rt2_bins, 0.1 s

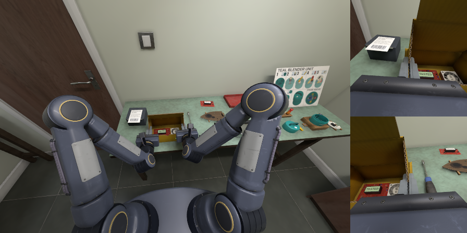R 474 -95 98, 94 3 -34, 3 -100 1, 2. L 472 103 97, 97 -1 -22, -1 -100 -1, 2. Base. Camera 52 -7 645, 68 -6 -73, -9 -100 0

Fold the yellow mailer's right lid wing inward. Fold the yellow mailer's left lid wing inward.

0 128 128 128 128 128 128 157 128 128 128 128 128 128 255 128 128 128
